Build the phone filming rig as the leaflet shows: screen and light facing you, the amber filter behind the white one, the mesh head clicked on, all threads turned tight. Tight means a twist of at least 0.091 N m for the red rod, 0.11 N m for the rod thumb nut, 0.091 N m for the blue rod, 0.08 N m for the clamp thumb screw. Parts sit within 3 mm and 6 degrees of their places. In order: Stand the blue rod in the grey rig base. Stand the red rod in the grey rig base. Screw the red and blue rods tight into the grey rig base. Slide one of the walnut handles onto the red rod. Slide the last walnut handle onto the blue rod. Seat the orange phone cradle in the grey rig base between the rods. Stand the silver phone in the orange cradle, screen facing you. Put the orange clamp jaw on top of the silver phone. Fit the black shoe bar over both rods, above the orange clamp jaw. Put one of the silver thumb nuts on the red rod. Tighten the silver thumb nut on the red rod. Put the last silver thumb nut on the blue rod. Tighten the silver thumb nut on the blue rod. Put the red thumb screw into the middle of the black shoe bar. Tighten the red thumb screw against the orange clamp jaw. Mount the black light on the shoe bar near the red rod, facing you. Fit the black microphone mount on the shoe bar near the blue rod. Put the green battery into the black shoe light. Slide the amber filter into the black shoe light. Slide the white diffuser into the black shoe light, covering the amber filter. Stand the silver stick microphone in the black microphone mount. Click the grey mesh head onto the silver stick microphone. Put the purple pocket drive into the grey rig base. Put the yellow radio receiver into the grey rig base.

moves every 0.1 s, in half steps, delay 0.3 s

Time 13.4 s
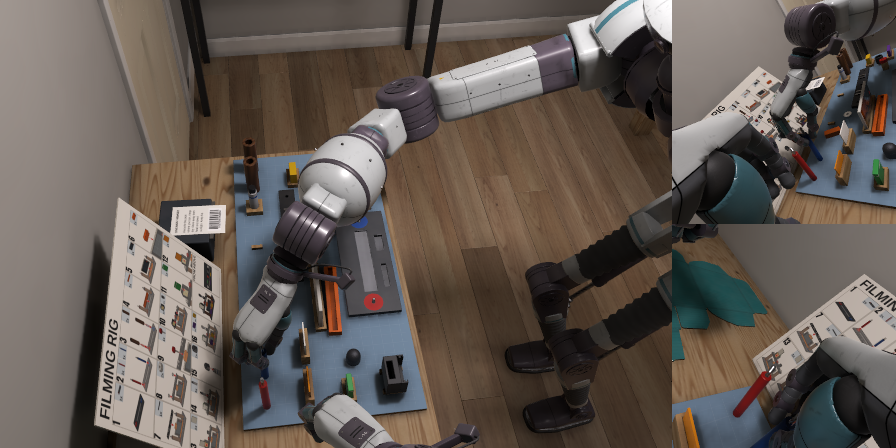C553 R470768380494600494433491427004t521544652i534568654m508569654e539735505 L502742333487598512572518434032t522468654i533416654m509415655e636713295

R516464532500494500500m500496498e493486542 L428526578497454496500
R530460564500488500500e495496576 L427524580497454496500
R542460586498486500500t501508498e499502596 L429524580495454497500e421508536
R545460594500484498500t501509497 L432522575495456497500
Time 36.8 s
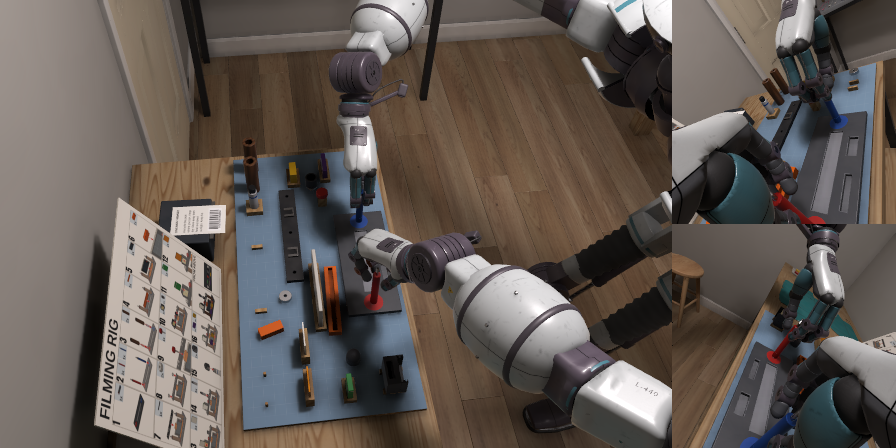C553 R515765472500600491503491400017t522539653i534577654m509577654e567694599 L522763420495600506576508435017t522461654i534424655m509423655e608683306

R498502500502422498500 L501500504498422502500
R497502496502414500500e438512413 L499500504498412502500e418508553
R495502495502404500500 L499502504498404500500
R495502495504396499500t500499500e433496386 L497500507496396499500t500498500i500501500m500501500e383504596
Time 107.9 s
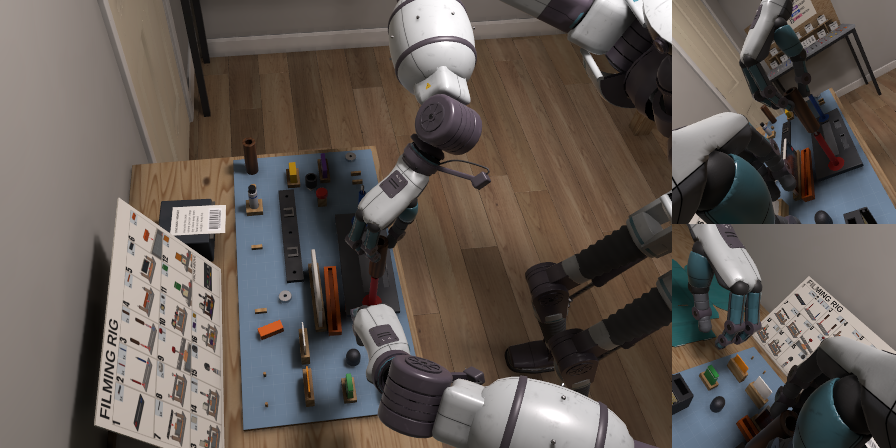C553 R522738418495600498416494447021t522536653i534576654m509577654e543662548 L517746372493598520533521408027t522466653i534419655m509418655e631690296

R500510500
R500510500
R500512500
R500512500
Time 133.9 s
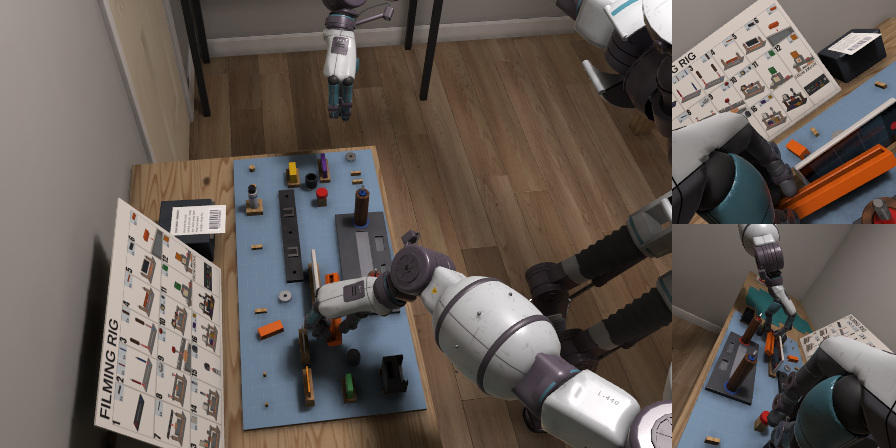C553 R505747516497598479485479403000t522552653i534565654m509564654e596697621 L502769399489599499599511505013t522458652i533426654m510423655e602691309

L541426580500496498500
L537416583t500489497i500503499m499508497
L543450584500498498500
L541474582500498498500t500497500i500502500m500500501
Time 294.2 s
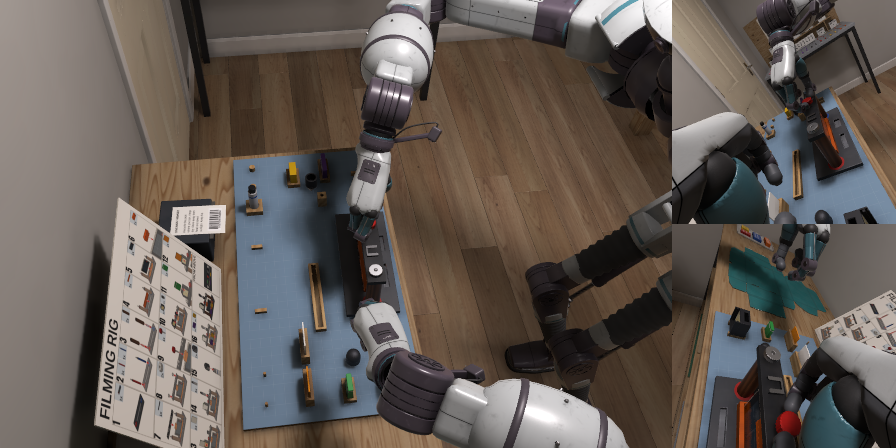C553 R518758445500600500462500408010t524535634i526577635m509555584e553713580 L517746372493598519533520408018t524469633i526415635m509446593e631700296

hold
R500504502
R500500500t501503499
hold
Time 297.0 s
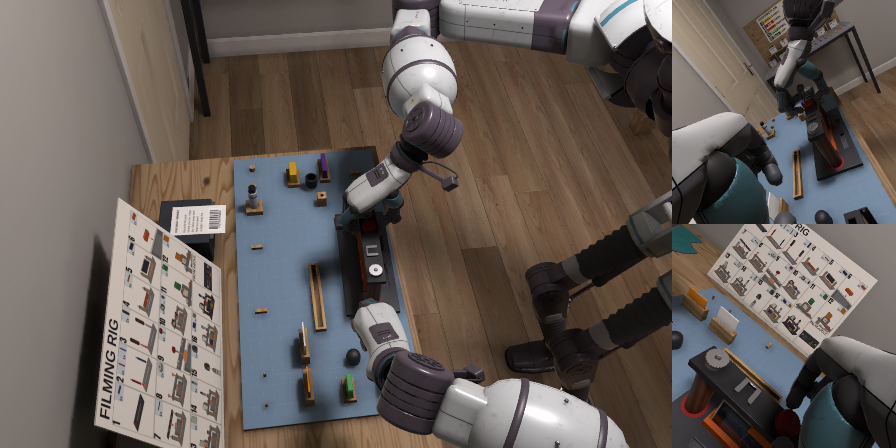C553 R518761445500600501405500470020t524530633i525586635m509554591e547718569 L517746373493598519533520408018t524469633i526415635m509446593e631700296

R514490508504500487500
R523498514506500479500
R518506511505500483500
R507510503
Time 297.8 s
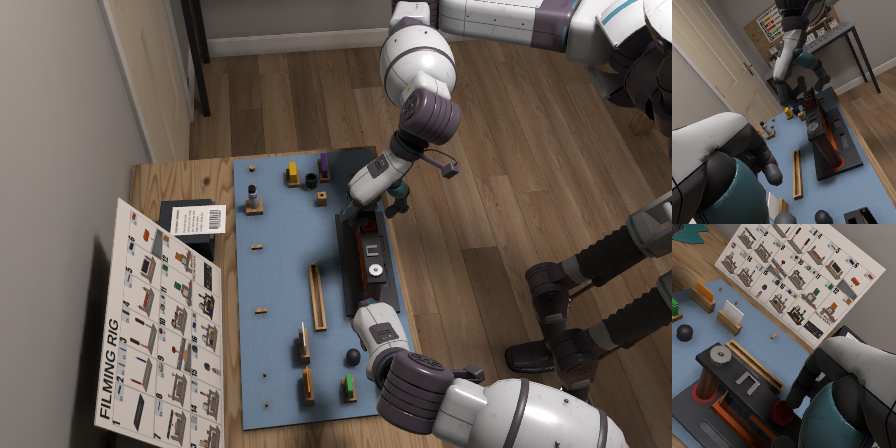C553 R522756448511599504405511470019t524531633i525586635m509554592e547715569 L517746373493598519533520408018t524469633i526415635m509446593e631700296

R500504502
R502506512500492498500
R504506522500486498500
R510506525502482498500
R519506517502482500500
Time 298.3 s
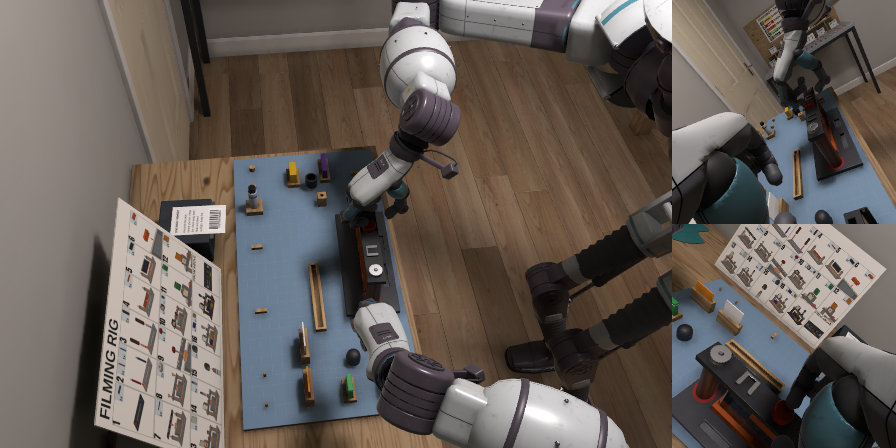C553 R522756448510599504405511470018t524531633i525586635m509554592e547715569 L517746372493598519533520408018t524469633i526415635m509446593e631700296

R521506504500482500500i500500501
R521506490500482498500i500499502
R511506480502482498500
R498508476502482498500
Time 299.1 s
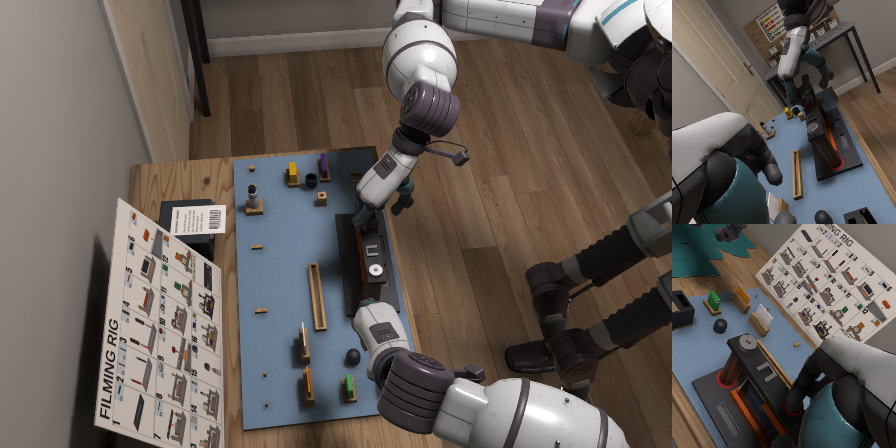C553 R525757448509599507417511445017t524531633i526582635m509554592e549715573 L517746373493598519533520408018t524469633i526415635m509446593e631700296

R483508529502482500500i499506503
R494508536502482498500i499506502
R509508529502482498500i499504502
R519508517502482498500
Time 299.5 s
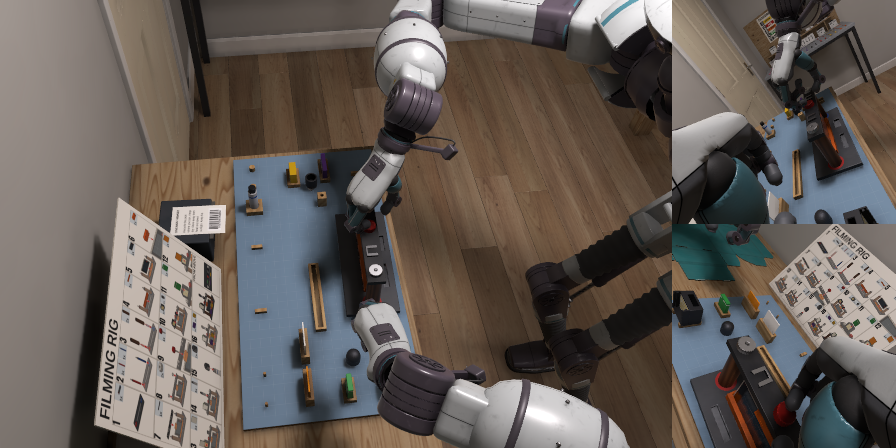C553 R521757449508599507424511436017t525531633i526584634m509554592e550716575 L517746372493598519533521408018t524469633i526415635m509446593e631700296

R523508502502484498500
R521508490502484498500i500499502
R511508480502482500500
R497508474502480500500i500499501
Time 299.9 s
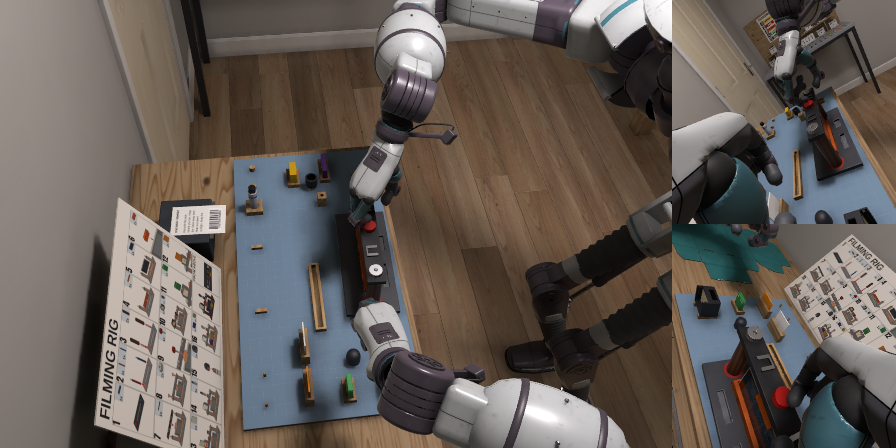C553 R523756453507599508433511426020t525531633i525589635m509554592e554715581 L517746373493598519533520408018t524469633i526415635m509446593e631700296

R482510479502480498500i500500501
R473510486502482498500
R475508498502488500500
R483508505500492500500i499504502
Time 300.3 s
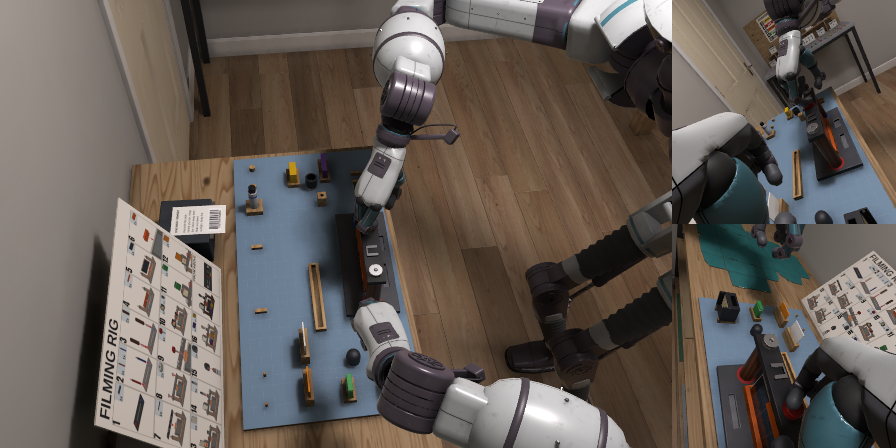C553 R524757449506599509443511418018t525531633i525585635m509554592e553716579 L517746373493598519533520408018t524469633i526415635m509446593e630700296

R488508510500494500500
R488508512502496500500i499504502
R488510510502496500500
R488510512502494498500i499503502
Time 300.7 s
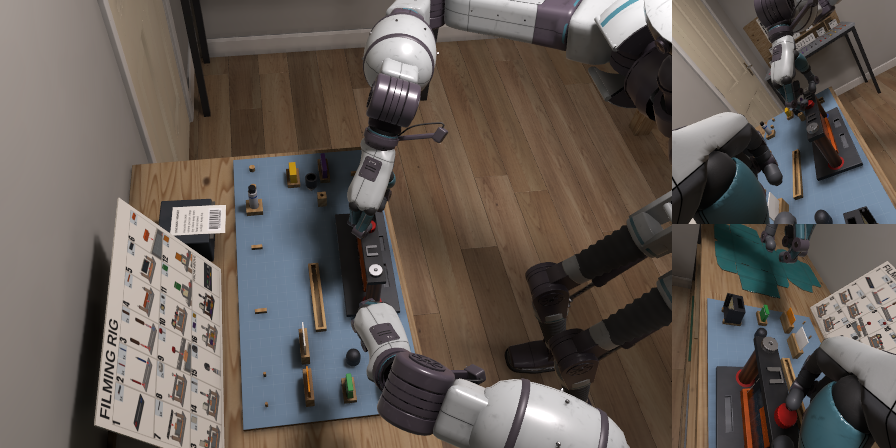C553 R520757448505599510451511414018t525531633i526584635m509554592e552716577 L517746372493598519533520408018t524469633i526415635m509446593e631700296

R493508519502490498500i498503503
R499508529502486500500
R511508527502482500500
R520510519502482500500
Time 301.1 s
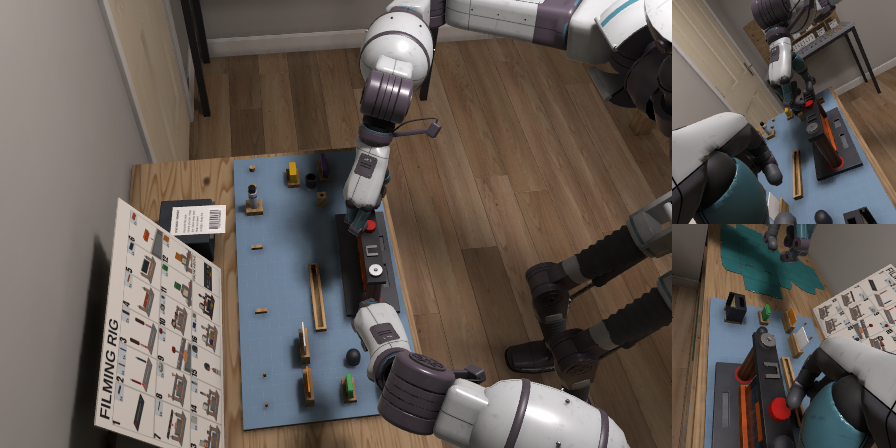C553 R518757450505599510455511411019t525531633i525586635m509554592e552716578 L517746372493598519533520408018t524469633i526415635m509446593e631700296

R521508502504482499500i499500501
R518508489504482499500i499499501
R511508484502486498500i500499501
R504508487502492498500i500499500
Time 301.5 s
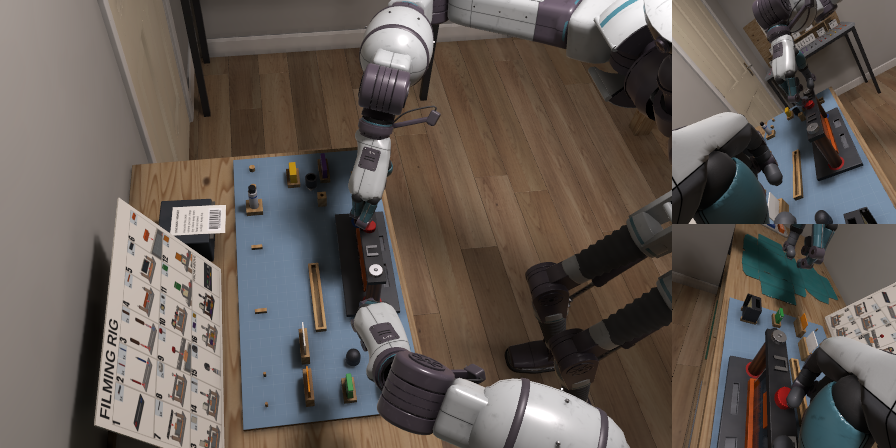C553 R520756454503599510466510407020t524531633i525588636m509554592e555716582 L517746373493598519533520408018t524469633i526415635m509446593e631700296

R498508490502494500500
R496508491502494500500
R496506491502494500500i499502501
R494508489502492500500
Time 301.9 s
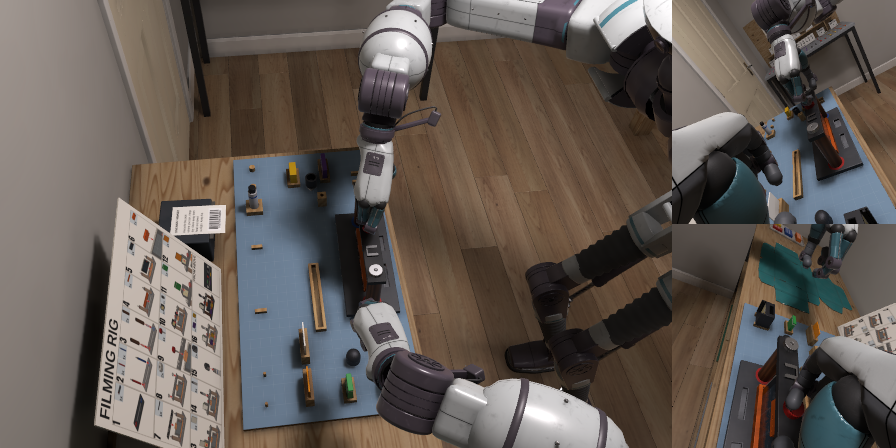C553 R522757451503599511474511404018t525531633i525585635m509554592e553717580 L517746373493598519533520408018t524469633i526415635m509446593e630700296

R484508489502488500500i499504502
R474508492502486500500
R466508504502484500500i498505502
R468508516502482500500i498505502
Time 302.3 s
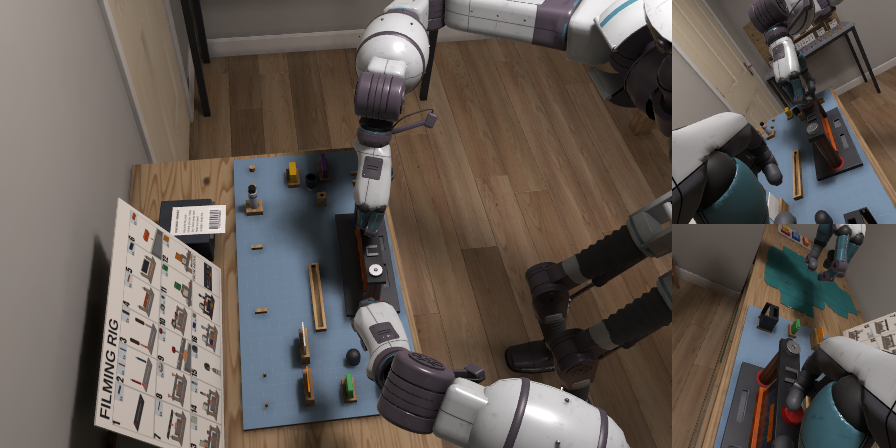C553 R521757449502599511479511403017t524531633i526583634m509554592e552717577 L517746373493598519533520408018t524469633i526415635m509446593e631700296

R480508526502482500500
R495508529502482500500i499503502
R508508525502482502500i499502502
R519508515502482502500i499500502
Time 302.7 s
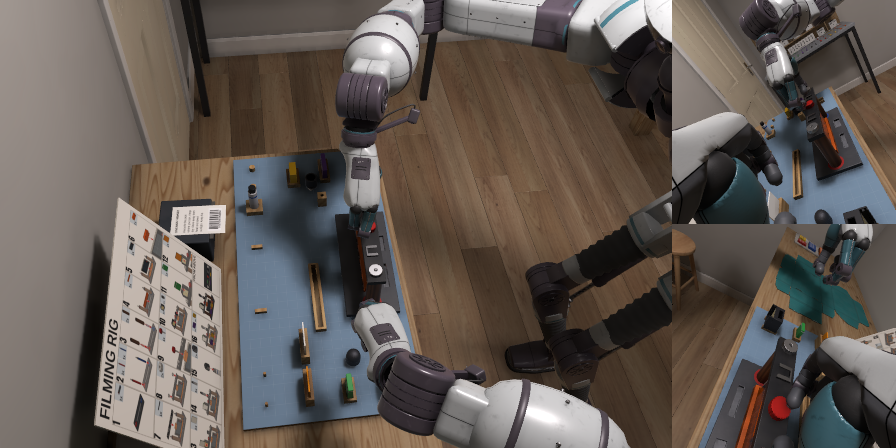C553 R516757450501599511492511401019t525531633i525587635m509554592e551718575 L517746372493598519533520408018t524469633i526415635m509446593e631700296

R522508500502482500500
R520510486502482500500i500498502
R508510476502482500500
R495510472504482499500
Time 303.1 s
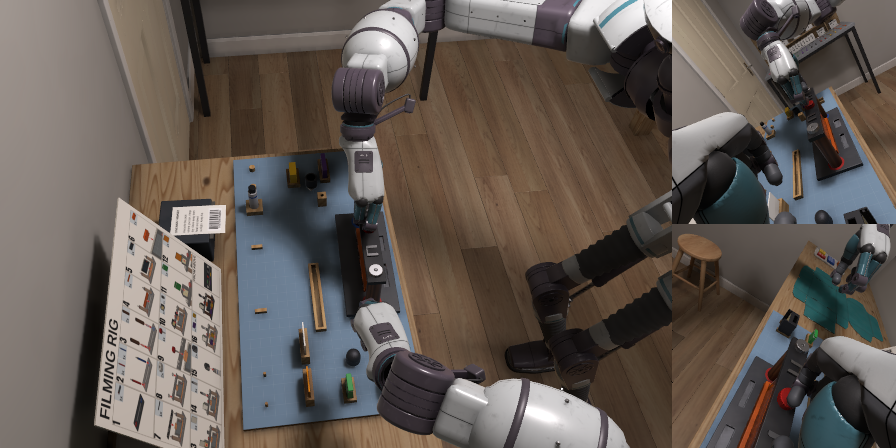C553 R518757454499599511505511401020t524531633i525588636m509554592e552718577 L517746373493598519533520408018t524469633i526415635m509446593e631700296

R482510477504482499500
R471510485502482500500
R465510500502482500500i498505502
R468508514502484500500
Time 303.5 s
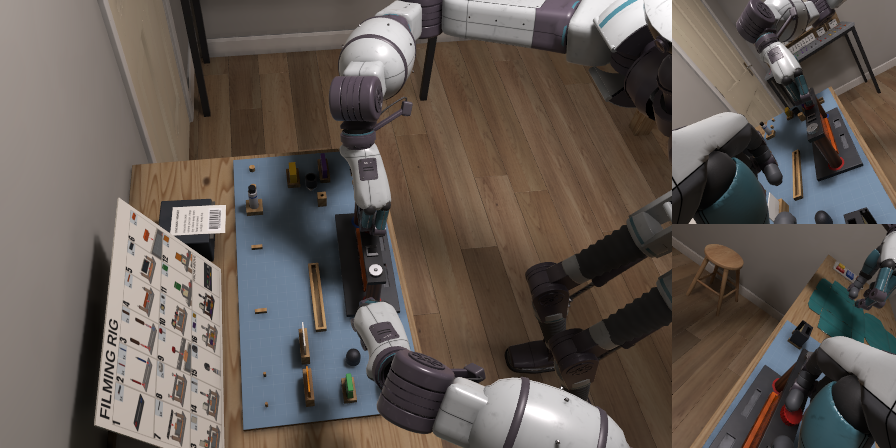C553 R519757449498599511517512402017t525531633i526583635m509554592e550720573 L517746373493598519533520408018t524469633i526415635m509446593e630700296

R482508524502484502500
R495508527502482502500i499503502
R508508523502482502500i499501501
R519510515502482500500
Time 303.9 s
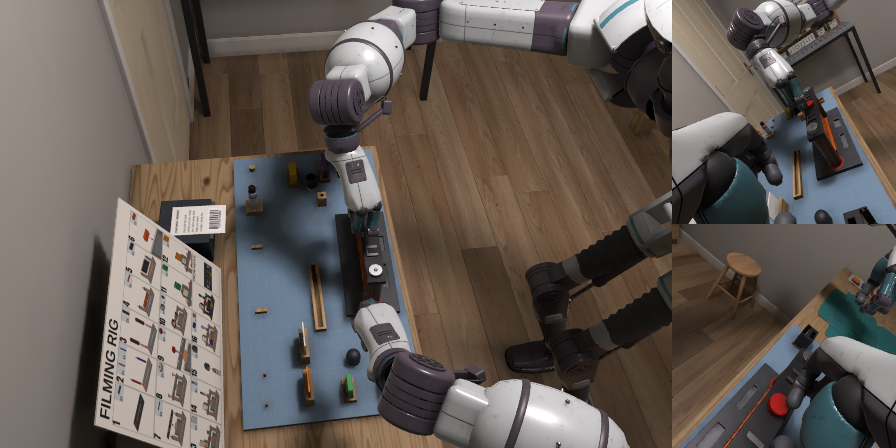C553 R513757449497599511530511405019t525531633i525587635m509554592e547720568 L517746372493598519533520408018t524469633i526415635m509446593e631700296

R522510498502482500500i499499501
R520510484502482500500
R510510474502482500500i499500501
R497508470502482502500
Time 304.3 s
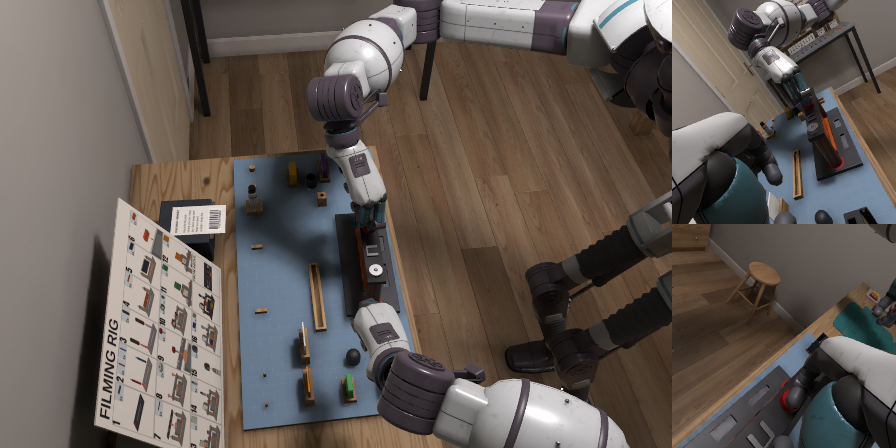C553 R515757453495599510542511410019t524531633i525587635m509554592e548721569 L517746372493598519533520408018t524469633i526415635m509446593e631700296

R481508475502482502500
R471508483502482500500i499504502
R467510500502482500500
R470508513502482502500i499504502
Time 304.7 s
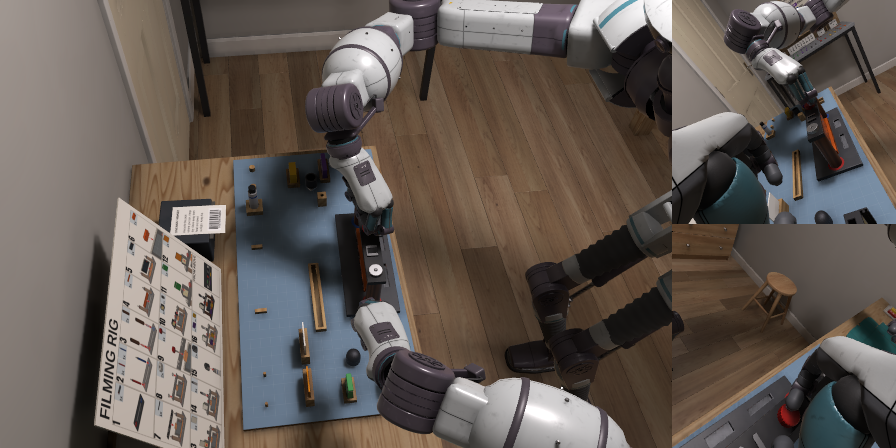C553 R516757448494599509553511416017t525531633i526583635m509554592e546721564 L517746373493598519533520408018t524469633i526415635m509446593e630700296

R484508523502482502500
R496508525502482502500i499501502
R510508521502482502500
R519508513502482502500
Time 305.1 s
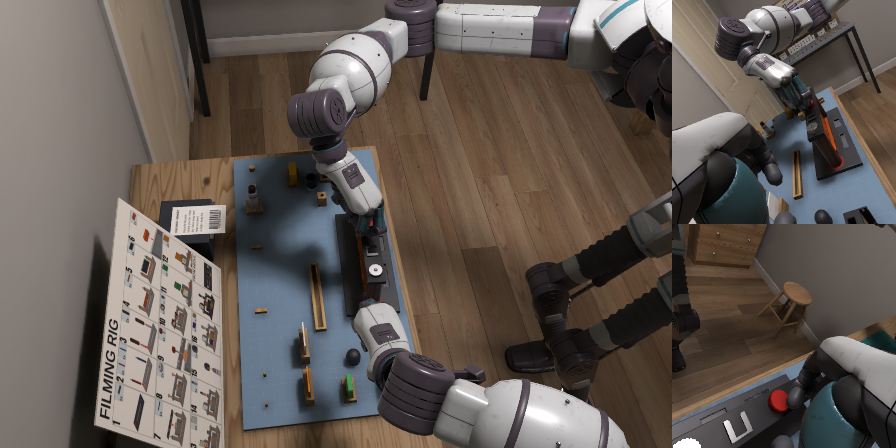C553 R511757448493599508564511424019t524531633i525587635m509554592e543721558 L517746372493598519533520408018t524469633i526415635m509446593e631700296

R522510498502482502500i499499501
R520510484502482500500
R511510472502482500500
R498510468502482502500
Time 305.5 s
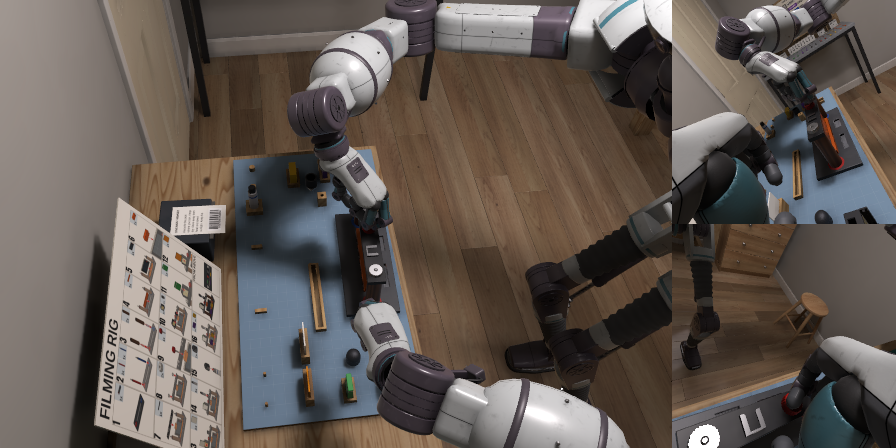C553 R513757451491599508573511433019t524531633i525586635m509554592e543721558 L517746372493598519533520408018t524469633i526415635m509446593e631700296

R483510473502482502500
R471510483500482502500i499504502
R469508497500482502500i499504502
R472508511502484502500
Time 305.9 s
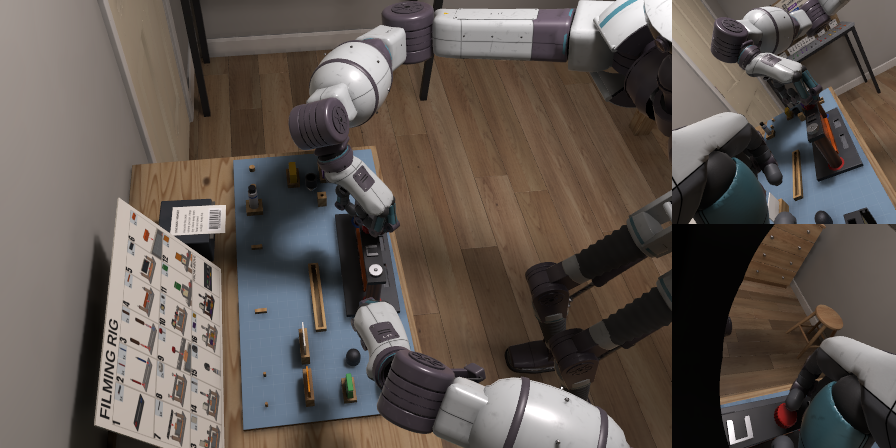C553 R515757446491599507581511443018t524531633i526584635m509554592e541722552 L517746373493598519533520408018t524469633i526415635m509446593e630700296

R482508511502490502500i499502502
hold
Ri499500502
Ri499499502
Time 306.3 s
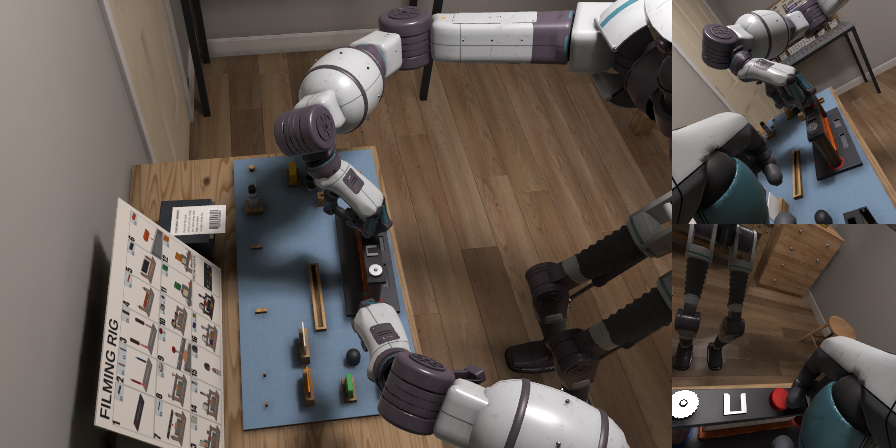C553 R510757445490599505588511454019t524531633i525588635m509554592e539721546 L517746372493598519533520408018t524469633i526415635m509446593e631700296

R498510500t500499500i499500502
R510504500497500496500
R524500500494500491500
R538498497494500489500i499502501
R544502494494500487500
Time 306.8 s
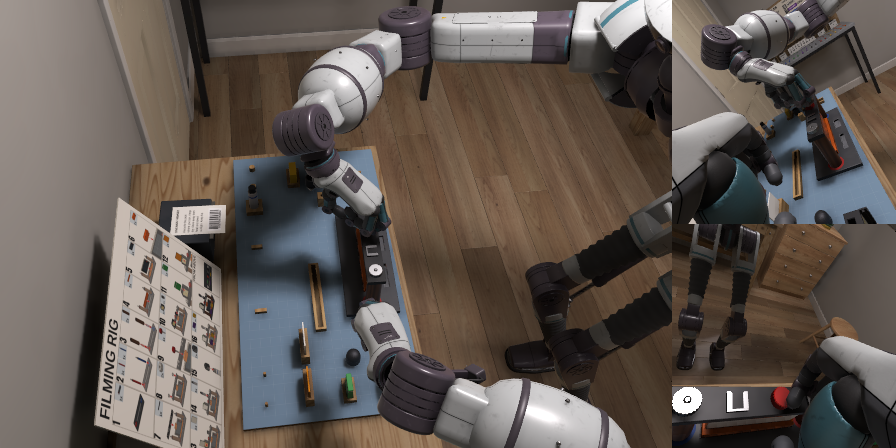C553 R510757445490599506588511454019t524531633i525587636m509554592e539721546 L517746372493598519533520408018t524469633i526415635m509446593e631700296

R532514496494500491500i500500499
R514524498i501499498
R502520500e503506506
hold
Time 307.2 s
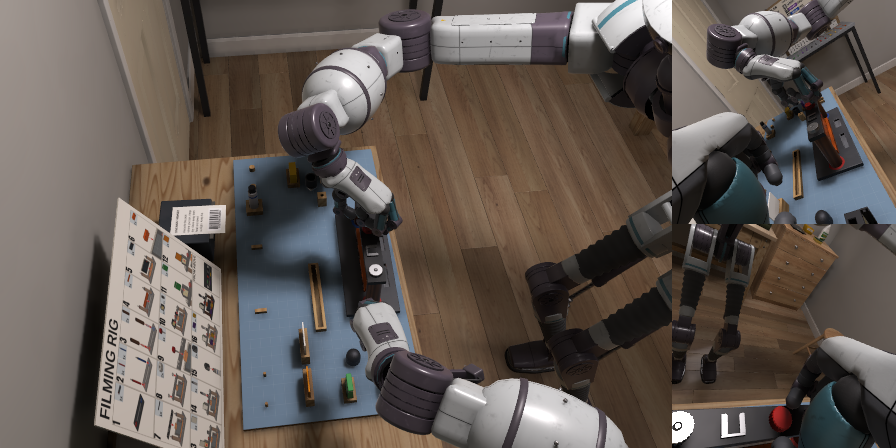C553 R517757444498600501589502454020t524530633i525588637m509554592e540724548 L517746373493598519533520408018t524469633i526415635m509446593e630700296

hold
Rt500501500i500498500
Rt500505500i500495500
hold
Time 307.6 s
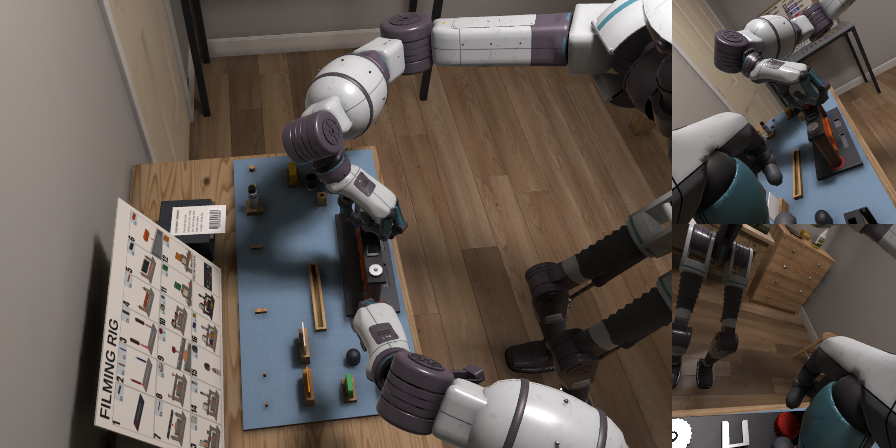C553 R519760444499600500589501454020t524530633i526587635m509554592e541726549 L517746372493598519533520408018t524469633i526415635m509446593e631700296

Ri501495500
Ri501495500
Rt500501500i501495500
Rt500496500i500495500
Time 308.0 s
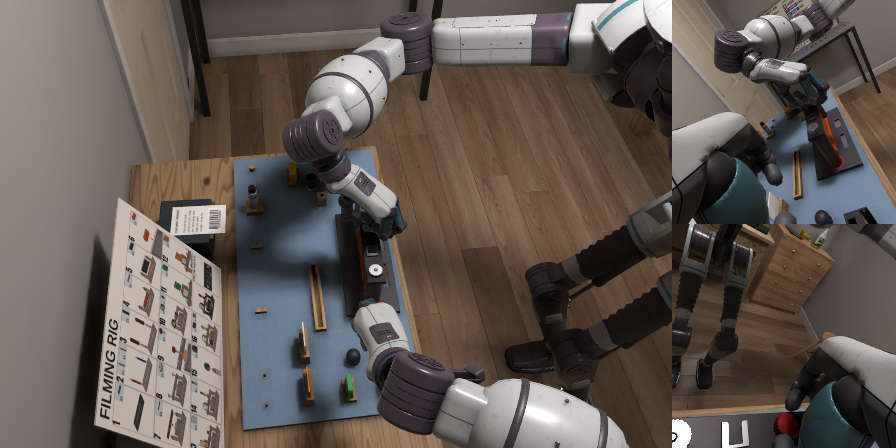C553 R519760444499600500589500454015t524533633i526583635m509554592e541726549 L517746372493598519533520408018t524469633i526415635m509446593e631700296

Rt500499500i499500500
Rt500504499i500497498m500500499
Rt500510497i501493496m500500496
Rt501512496i502490495
Rt501510496m500500496
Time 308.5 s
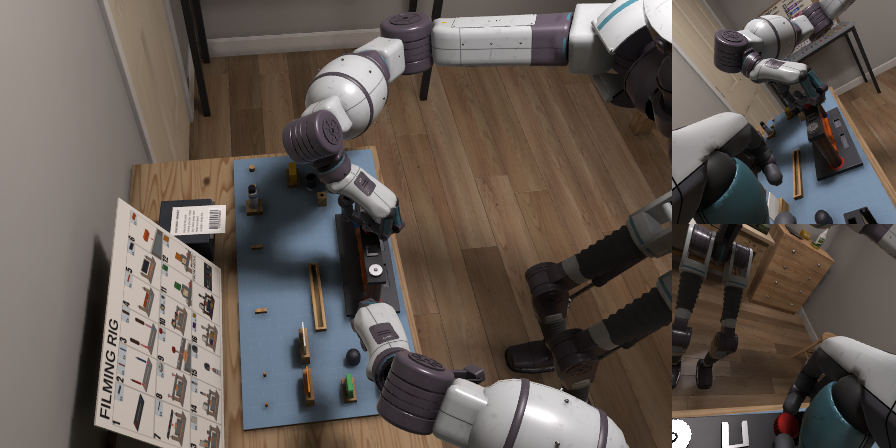C553 R519760444499600500589500454012t524533633i526578635m509554592e541726549 L517746372493598519533520408018t524469633i526415635m509446593e631700296

Rt501511496i502489495m500500496
Rm500500496
Ri502488495m500500496
Rm500500496
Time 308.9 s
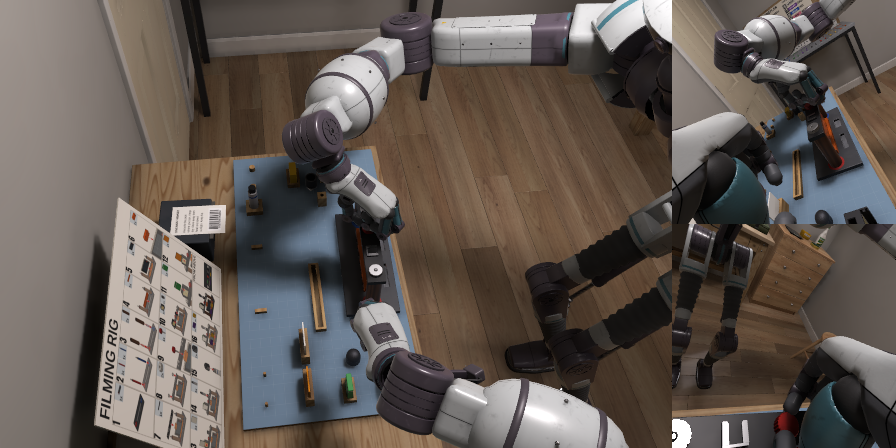C553 R519760444499600500589500454009t524536633i527577635m509554588e541726549 L517746372493598519533520408018t524469633i526415635m509446593e631700296

hold
R500502500500504500500m500500496
R498502500500528500500
R498502500500552500500
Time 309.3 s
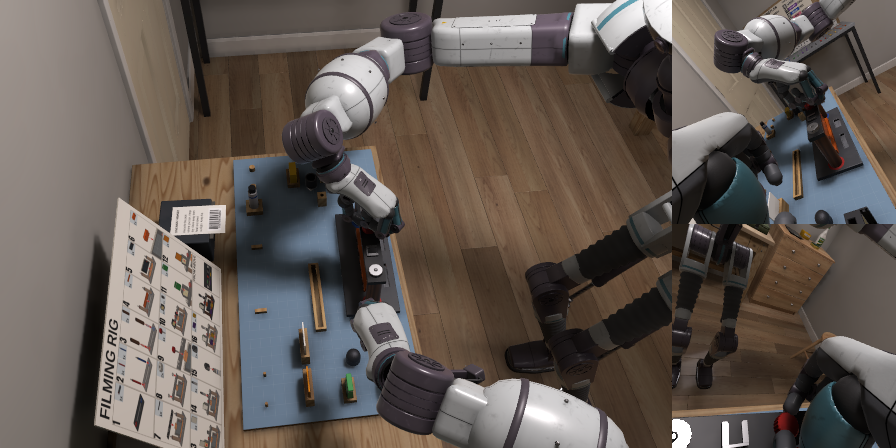C553 R519760444499600500589500454009t524536633i526577635m509554582e541726549 L517746372493598519533520408018t524469633i526415635m509446593e631700296

R498502502500566500500m500502499e523504561
R498502502498570500500
R498502502498570500500
R498502502498570500500
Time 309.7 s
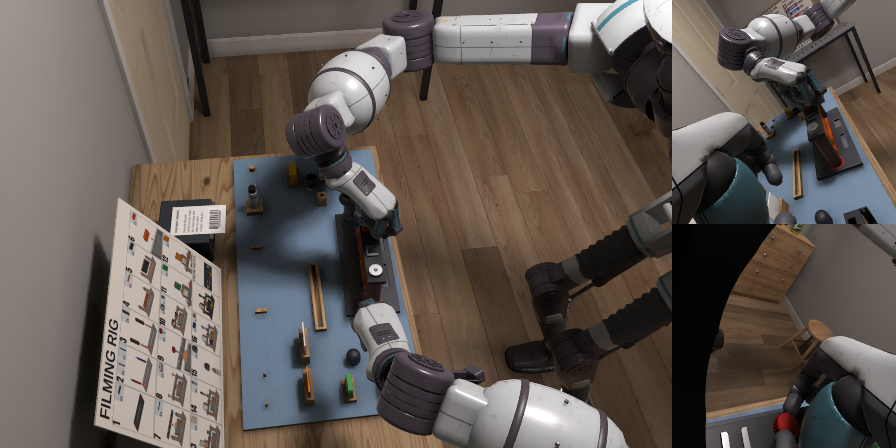C553 R519760444499600501578501438009t524536633i526576635m509554579e543727554 L517746372493598519533521408018t524469633i526415635m509446593e631700296

R498502502498570500500e527492558
R499502504498568500500
R499502504498568500500
R499502504498570502500
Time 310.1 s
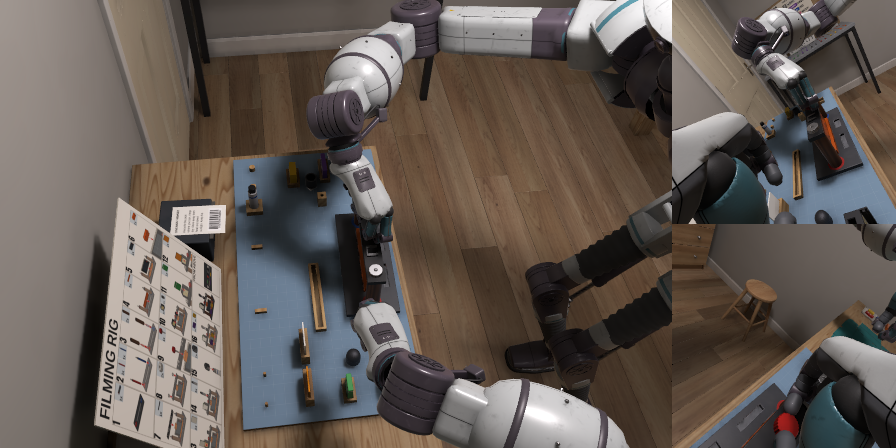C553 R519760444500600501539501408010t524536633i526576635m509556579e548728566 L517746372493598519533521408018t524469633i526415635m509446593e631700296

R501500504498570502500
R501500504498570502500
R501502504498570502500
R501502504500570502500
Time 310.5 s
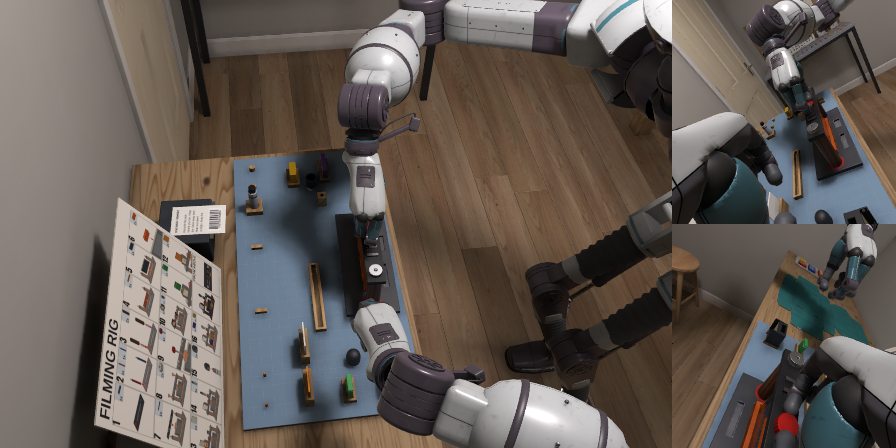C553 R518760444500600501489501401010t524536633i526577635m509556579e553726575 L517746372493598519533521408018t524469633i526415635m509446593e631700296

R501502504500568502500e494504487
R503502504500568502500
R503502504500570502500
R502502502500570500500e478510453
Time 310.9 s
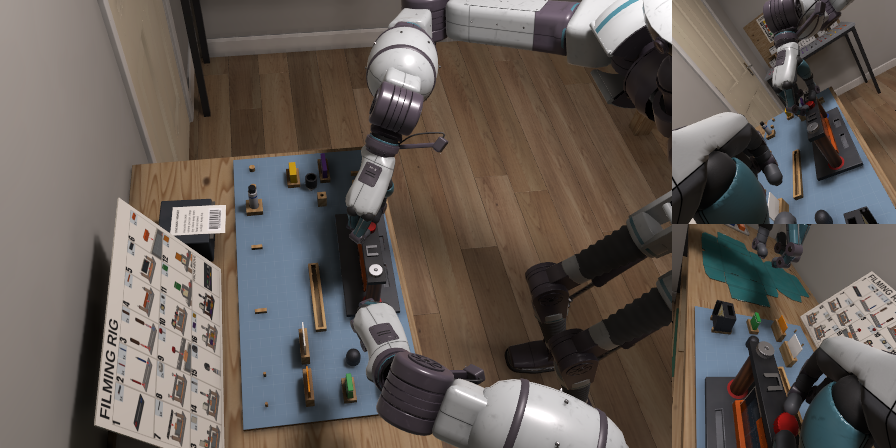C553 R518760445500600501438501422009t524537633i526577635m509556579e553726576 L517746372493598519533520408018t524469633i526415635m509446593e631700296

R502502502500570500500
R504502501502570502500
R504502501502570502500e469506430
R504502501502568502500e464472433
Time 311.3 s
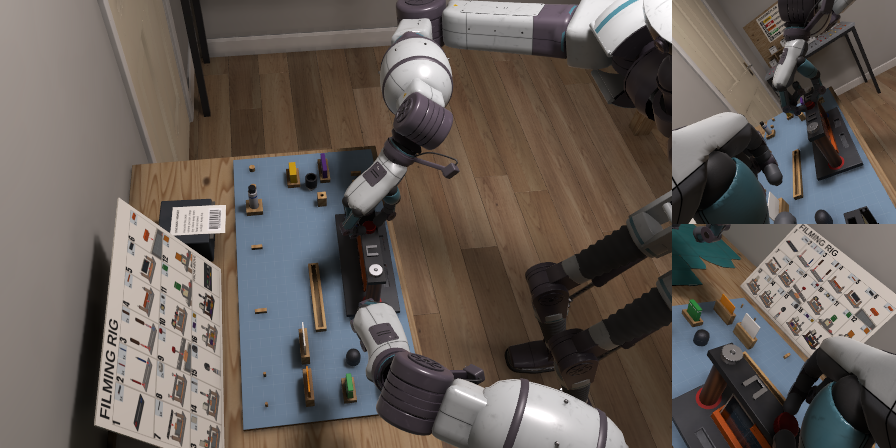C553 R518760445501600500410500456009t524537633i526577635m509556579e551728571 L517746372493598519533520408018t524469633i526415635m509446593e631700296

R504502501502568500500e460440434
R504500501504566499500e461430440
R504500501504544499500e476456454
R500500500500482500500e509520517
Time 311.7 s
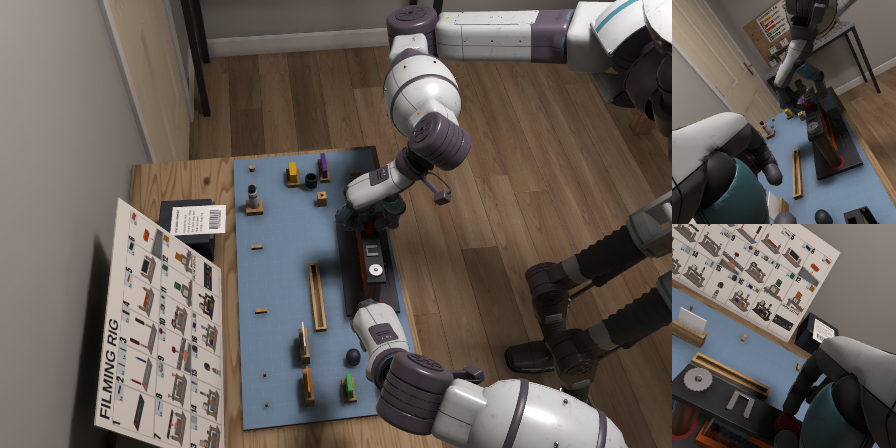C553 R518760445500600499400500504009t523537633i526577635m509556579e545728558 L517746372493598519533520408018t524469633i526415635m509446593e630700296

hold
hold
hold
hold
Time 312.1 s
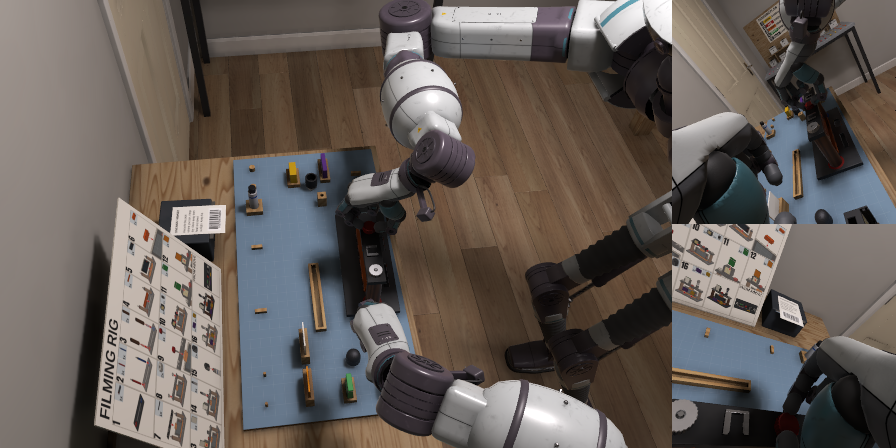C553 R519760445501600500404501526009t522537633i526577636m509556579e541721553 L517746372493598519533521408018t524469633i526415635m509446593e630700296

R502502498500514502500e492482487
R504504497502530502500e484472464
R504504497502538500500e481464459
R504504497502538500500t504510497e479442463
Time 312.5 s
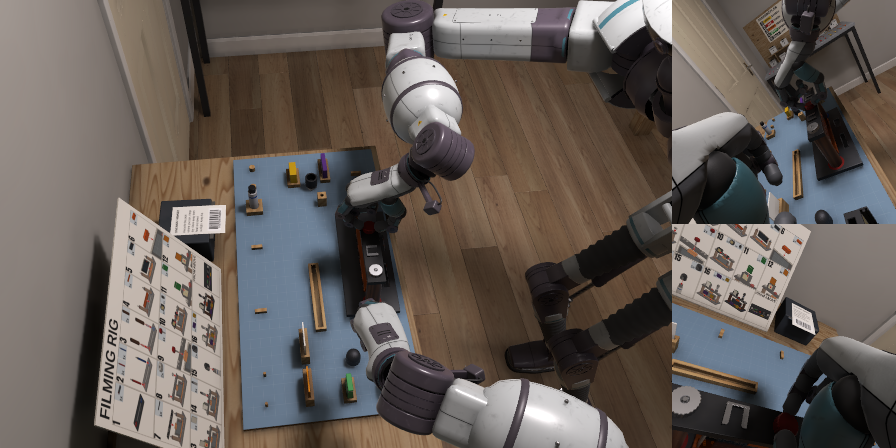C553 R519760445500600499402501520009t524537633i526577636m509556579e542723554 L517746372493598519533520408018t524469633i526415635m509446593e631700296

R504504499502538500500e479424463
R504504499502540500500e481418463
R504502499500540500500e485424462
R504502497500536500500e489436461
